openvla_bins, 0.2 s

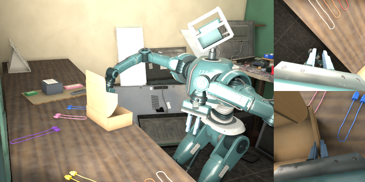R -214 87 1825, -30 95 9, -60 -27 75, 9. L 230 165 1241, -16 95 26, -84 -27 46, 22. Base. Camera 1516, 3 -95 -31

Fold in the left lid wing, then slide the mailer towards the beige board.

120 121 147 128 125 127 15 128 128 128 128 128 128 51 128 128 128
